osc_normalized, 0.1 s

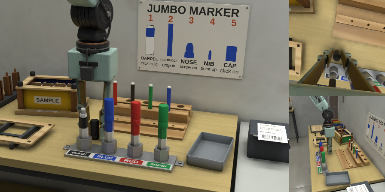R 831 -200 26, 0 0 -100, 5 -100 0, 35. Camera -163 -594 508, 92 23 -33, 25 -97 2

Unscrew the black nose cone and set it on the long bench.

[0.000, 0.000, 0.000, 0.000, 0.000, 0.000, 0.55]
